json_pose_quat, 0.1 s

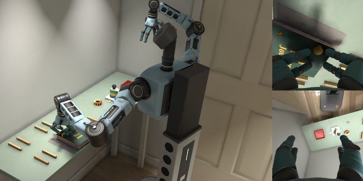R 406 -269 415, 0 0 -100, 0 100 0, 112, tips 19 -66 131, 19 66 131, -19 66 131, -19 -66 131. L 342 443 32, 5 -7 -100, 81 59 0, 29, tips 19 23 109, 19 -22 109, -19 -21 109, -19 21 108. Base. Camera -855 1266 1104, 58 -66 -48, -72 -69 8
{"right": {"position": [0.406, -0.269, 0.415], "rotation": [0.000, -0.001, -1.000, 0.000], "gripper": 0.112, "thumb": [0.019, -0.066, 0.131], "index": [0.019, 0.066, 0.131], "middle": [-0.019, 0.066, 0.131], "ring": [-0.019, -0.066, 0.131]}, "left": {"position": [0.342, 0.443, 0.032], "rotation": [0.039, 0.454, 0.890, -0.022], "gripper": 0.029, "thumb": [0.019, 0.023, 0.109], "index": [0.019, -0.022, 0.109], "middle": [-0.019, -0.021, 0.109], "ring": [-0.019, 0.021, 0.108]}, "base": [0.000, 0.000, 0.000]}

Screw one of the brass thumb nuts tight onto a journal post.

{"right": {"rotation": [0.001, -0.001, -1.000, 0.001]}, "left": {"position": [0.344, 0.446, 0.030], "rotation": [0.040, 0.369, 0.929, -0.018], "gripper": 0.018, "thumb": [0.019, 0.019, 0.107], "index": [0.019, -0.017, 0.106], "middle": [-0.019, -0.015, 0.106], "ring": [-0.019, 0.016, 0.106]}}
